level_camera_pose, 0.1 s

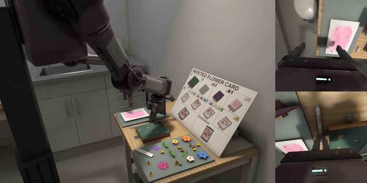R 45 551 910, -23 97 -7, 28 0 -96, 8. L -90 496 1069, 0 100 0, 33 0 -94, 110. Base. Camera 567, -2 37 93, 100 6 0
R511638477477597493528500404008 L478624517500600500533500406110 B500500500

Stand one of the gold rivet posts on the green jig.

R511638477477597493528500404000 L477624517
